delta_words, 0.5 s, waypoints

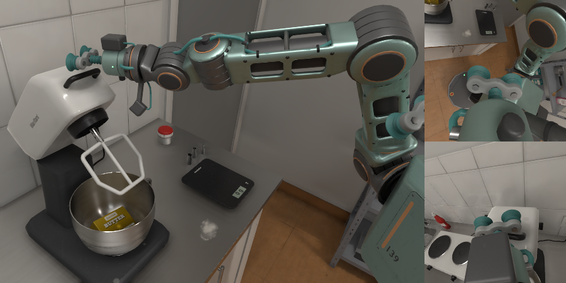R -226 254 593, -98 10 19, 19 1 98, 40. L 264 171 337, -8 73 68, 81 -35 47, 40. Camera 785, 7 57 82, 99 -12 0

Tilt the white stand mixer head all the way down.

R right 38 down 58 near 29 tipaway 0 L right 2 up 1 away 2 tipaway 0
